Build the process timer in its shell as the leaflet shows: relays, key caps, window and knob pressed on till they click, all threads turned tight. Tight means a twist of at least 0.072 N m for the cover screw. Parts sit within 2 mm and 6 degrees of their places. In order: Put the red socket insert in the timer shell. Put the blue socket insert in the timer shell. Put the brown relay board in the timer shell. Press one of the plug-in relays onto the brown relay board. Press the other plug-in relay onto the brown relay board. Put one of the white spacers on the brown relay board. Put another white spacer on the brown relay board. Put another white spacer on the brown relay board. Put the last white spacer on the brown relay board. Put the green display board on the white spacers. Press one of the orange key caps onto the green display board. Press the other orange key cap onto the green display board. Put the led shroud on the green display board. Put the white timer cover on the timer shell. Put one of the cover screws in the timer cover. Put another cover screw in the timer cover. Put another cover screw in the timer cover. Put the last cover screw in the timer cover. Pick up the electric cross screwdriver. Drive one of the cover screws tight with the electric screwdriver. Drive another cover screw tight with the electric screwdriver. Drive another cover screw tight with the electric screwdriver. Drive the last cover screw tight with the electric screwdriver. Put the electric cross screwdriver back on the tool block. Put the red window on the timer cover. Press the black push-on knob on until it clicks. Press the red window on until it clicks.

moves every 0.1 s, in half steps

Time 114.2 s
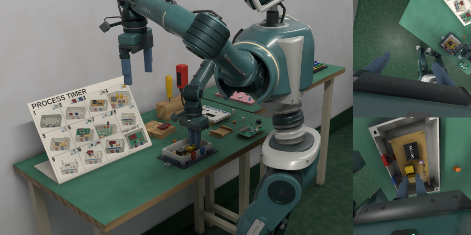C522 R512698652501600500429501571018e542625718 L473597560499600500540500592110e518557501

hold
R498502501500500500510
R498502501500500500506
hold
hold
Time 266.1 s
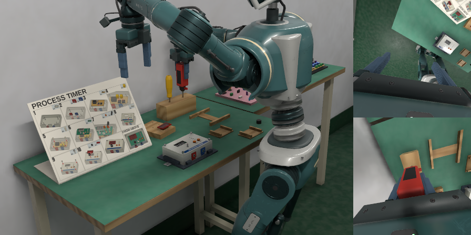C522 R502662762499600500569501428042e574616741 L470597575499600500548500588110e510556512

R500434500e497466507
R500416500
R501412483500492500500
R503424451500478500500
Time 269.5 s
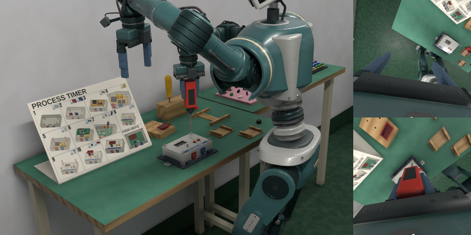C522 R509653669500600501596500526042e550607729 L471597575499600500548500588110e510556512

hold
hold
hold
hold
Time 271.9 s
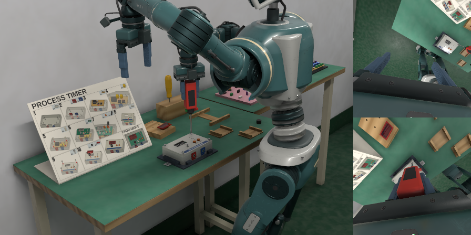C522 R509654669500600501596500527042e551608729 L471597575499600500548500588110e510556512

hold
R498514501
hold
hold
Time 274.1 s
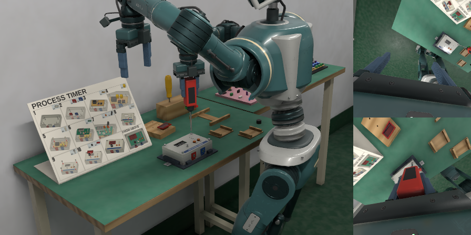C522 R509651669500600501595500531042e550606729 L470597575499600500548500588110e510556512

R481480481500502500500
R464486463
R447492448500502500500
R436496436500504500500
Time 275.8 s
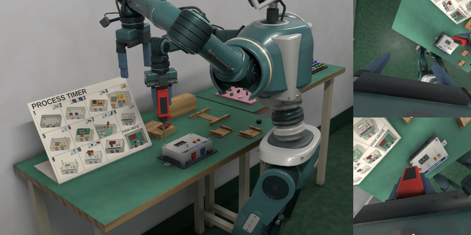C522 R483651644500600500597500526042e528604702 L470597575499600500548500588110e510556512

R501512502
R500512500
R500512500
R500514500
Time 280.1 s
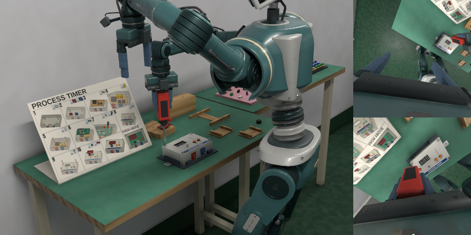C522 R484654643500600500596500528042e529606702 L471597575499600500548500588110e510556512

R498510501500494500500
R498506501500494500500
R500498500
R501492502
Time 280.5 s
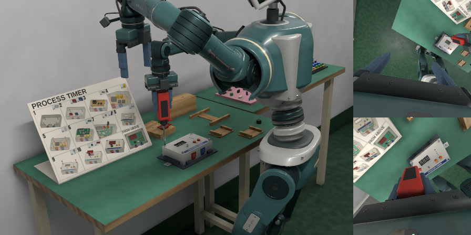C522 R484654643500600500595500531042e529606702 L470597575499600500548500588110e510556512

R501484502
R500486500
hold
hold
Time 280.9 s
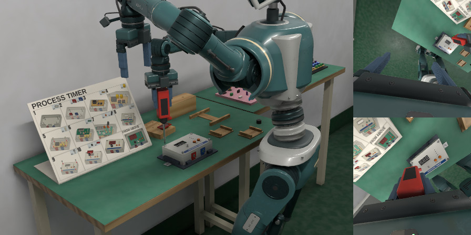C522 R483652644500600500595500531042e529605702 L470597575499600500548500588110e510556512

hold
hold
R500490500
R502482496500502500500
R517480482
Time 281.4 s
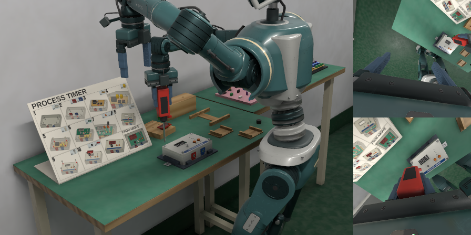C522 R484650643500600500595500530042e528604702 L470597575499600500548500588110e510556512

R536484467500502500500
R550488451500504500500
R558494441500506500500
R556498445
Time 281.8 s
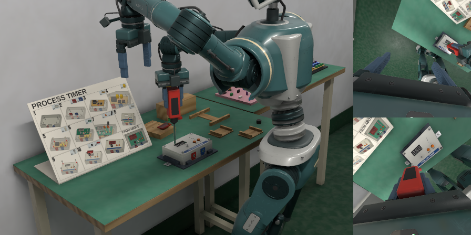C522 R495648632499600500596501528042e527604699 L470597575499600500548500588110e510556512

R544502457501504497500
R527506475e495500489
R512510488
R502508496
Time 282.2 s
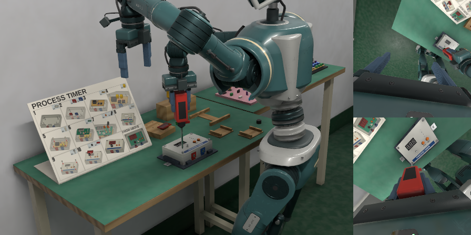C522 R500650627501600501596499526042e526605696 L470597575499600500548500588110e510556512

hold
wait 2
R500500500
R500506500
R500512500
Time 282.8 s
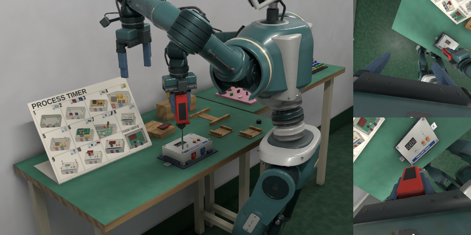C522 R500651627501600501596499526042e526606696 L470597575499600500548500588110e510556512

R500512500
R500512500
R500512500
R501514502501500502500
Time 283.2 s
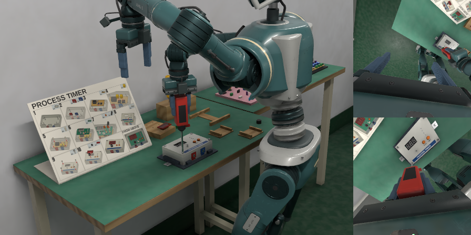C522 R500653627500600500596500526042e526607696 L471597575499600500548500588110e510556512

hold
hold
hold
hold
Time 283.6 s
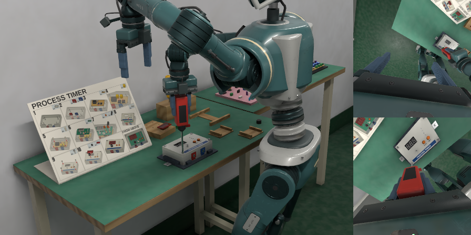C522 R500653627500600500596500526042e526607696 L471597575499600500548500588110e510556512

hold
hold
R498514501
hold
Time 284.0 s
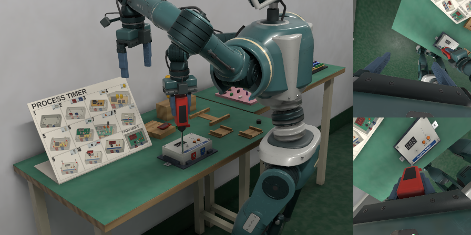C522 R500653627500600500596500526042e526607696 L471597575499600500548500588110e510556512

hold
hold
hold
R501514502
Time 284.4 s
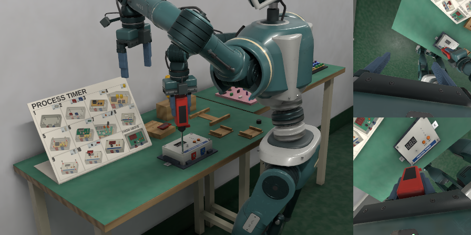C522 R500654627500600500596500526042e526607696 L471597575499600500548500588110e510556512

hold
hold
hold
hold
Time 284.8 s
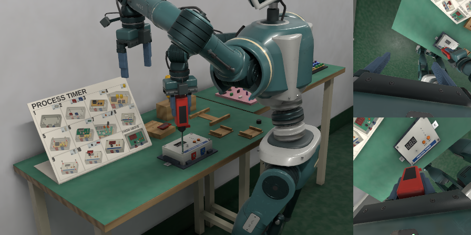C522 R500654627500600500596500526042e526607696 L471597575499600500548500588110e510556512

R498514501
hold
hold
hold
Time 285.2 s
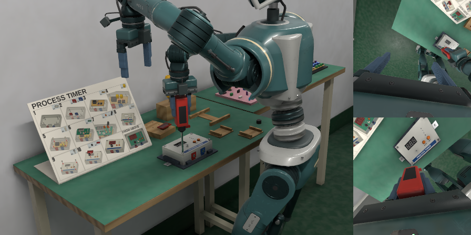C522 R500654627500600500596500526042e526607696 L471597575499600500548500588110e510556512

R499514503
hold
hold
hold
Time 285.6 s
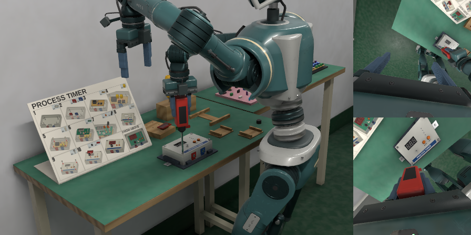C522 R500654627500600500596500526042e526607696 L471597575499600500548500588110e510556512

hold
R500512500
hold
R498514501
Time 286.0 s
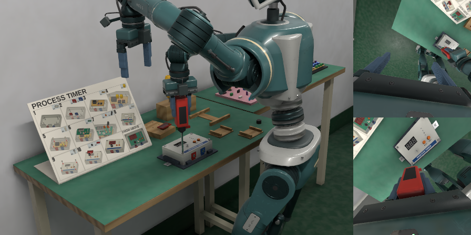C522 R500654627500600500596500527042e526607696 L471597575499600500548500588110e510556512

hold
R499514503
hold
hold
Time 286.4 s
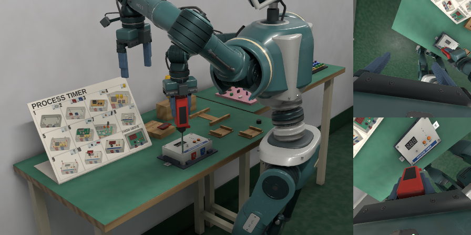C522 R500654627500600500596500528042e526607696 L471597575499600500548500588110e510556512

hold
hold
hold
hold
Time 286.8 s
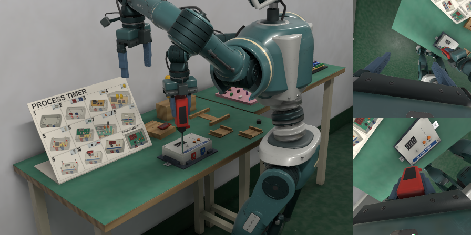C522 R500654627500600500596500527042e526607696 L471597575499600500548500588110e510556512

hold
hold
R498512501
hold
R498514501
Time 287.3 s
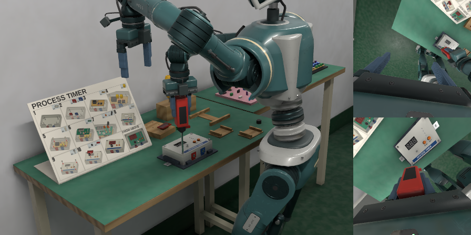C522 R500654627500600500596500528042e526607696 L471597575499600500548500588110e510556512

hold
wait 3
R499512503500500500500
R499508503500494500500
R499504503
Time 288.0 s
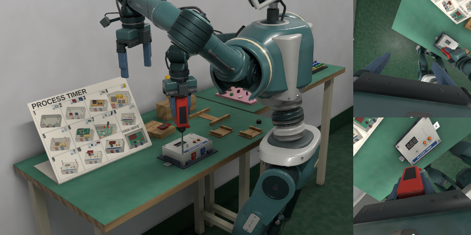C522 R500654627500600500595500531042e526607696 L470597575499600500548500588110e510556512

R500496500
R500490500
R500484500
R500486500
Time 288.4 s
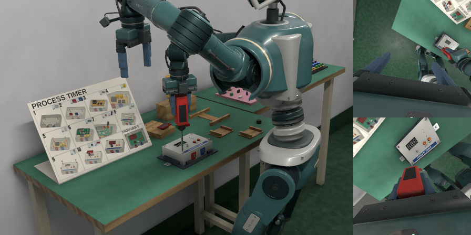C522 R500652627500600500595500531042e526607696 L470597575499600500548500588110e510556512

hold
hold
hold
R503490501
R505482504
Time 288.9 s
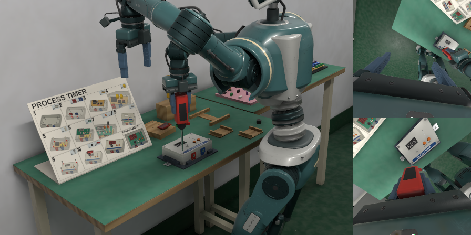C522 R500651627500600500595500531042e526606696 L470597575499600500548500588110e510556512

R519480519
R536484537500502500500
R554490554
R564496564502504499500e536498572
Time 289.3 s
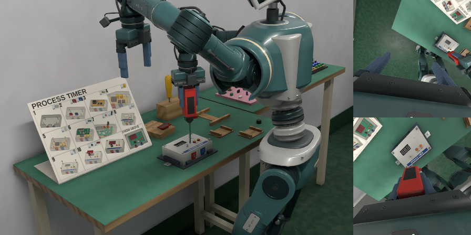C522 R509648636499600500596501530042e530605704 L470597575499600500548500588110e510556512

R570498570502504499500e545476578
R569498568502504499500e549474573
R560500560e548488564
R547504546499502498500e541500545
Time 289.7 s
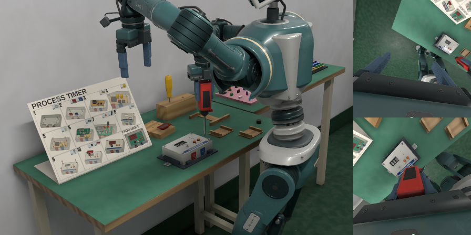C522 R523649649499600501596501527042e540602720 L470597575499600500548500588110e510556512

R529508529
R514510512502502499500
R505510504
R500502500
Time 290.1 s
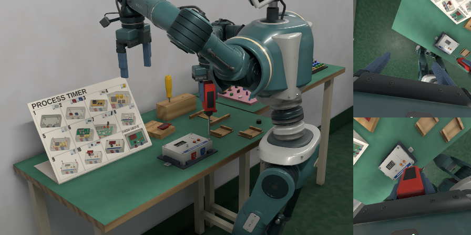C522 R526650652500600501597500526042e544603724 L470597575499600500548500588110e510556512

hold
hold
R500500500
R499506498
R500512500
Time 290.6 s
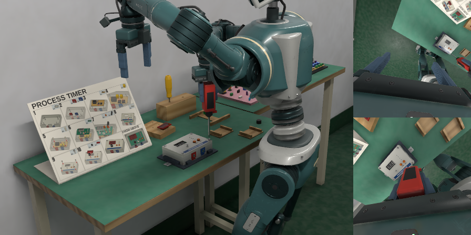C522 R526651652500600501597500526042e544604724 L470597575499600500548500588110e510556512

R500514500
R500512500
R500512500
R499512503
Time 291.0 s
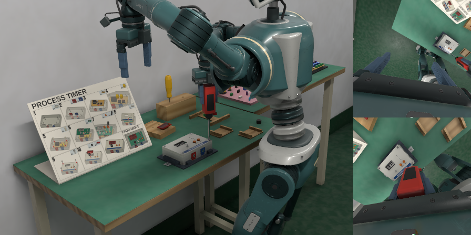C522 R526653652500600501596500526042e544605724 L471597575499600500548500588110e510556512

R499514503
hold
R501512502
hold
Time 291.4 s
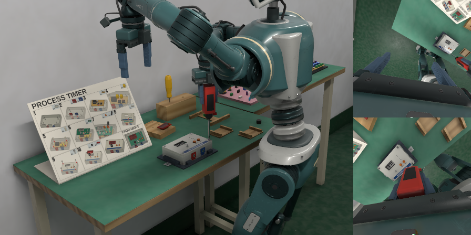C522 R526653652500600501596500526042e544605724 L471597575499600500548500588110e510556512

hold
hold
hold
hold
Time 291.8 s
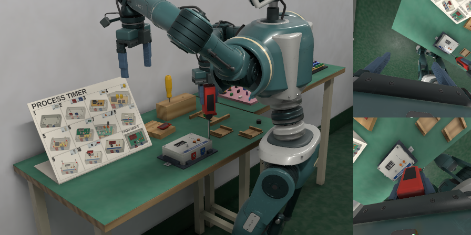C522 R526653652500600501596500526042e544605724 L470597575499600500548500588110e510556512

hold
R500512500
hold
hold
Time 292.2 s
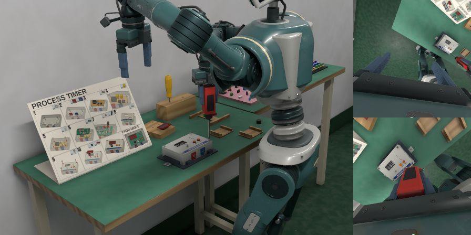C522 R526654652500600501596500526042e544605723 L471597575499600500548500588110e510556512

hold
hold
hold
hold
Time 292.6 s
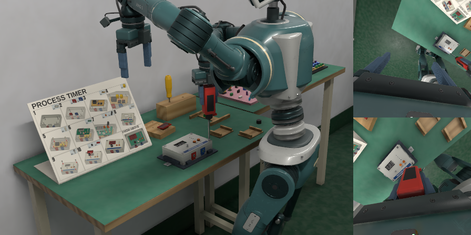C522 R526654652500600501596500526042e544605723 L471597575499600500548500588110e510556512

R499512503
hold
hold
hold
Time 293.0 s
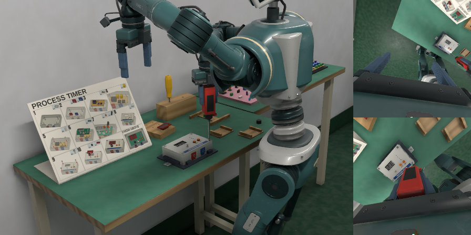C522 R525654652500600501596500526042e544605724 L471597575499600500548500588110e510556512

hold
hold
R501512502
hold
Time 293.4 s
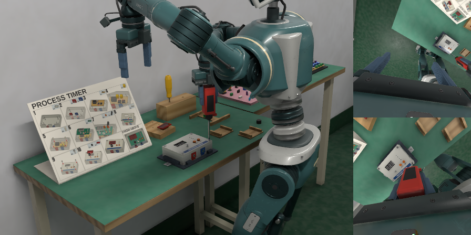C522 R526654652500600501596500526042e544606724 L471597575499600500548500588110e510556512

hold
hold
hold
R500512500
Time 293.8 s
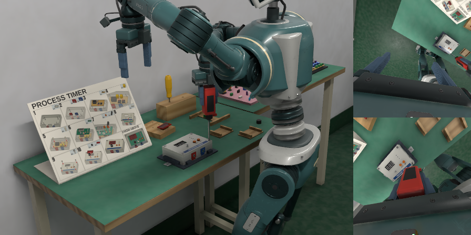C522 R526654652500600501596500526042e544606724 L471597575499600500548500588110e510556512

hold
R499512503
hold
hold
